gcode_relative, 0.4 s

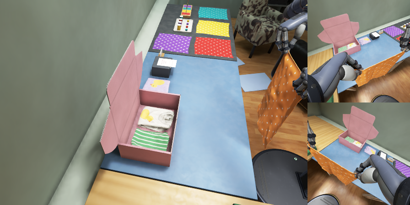R 433 -101 1173, -11 30 -95, 99 10 -9, 0, tips 14 42 124, 22 49 125, 8 51 127, -13 47 121, -28 50 110. L 433 109 1172, -12 -43 -90, -99 10 8, 0, tips 14 -47 123, 22 -53 126, 5 -53 127, -12 -47 121, -28 -49 110. Base. Camera 812 648 1588, 14 -66 -73, -98 -19 -1

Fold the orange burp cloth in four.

G4 P0
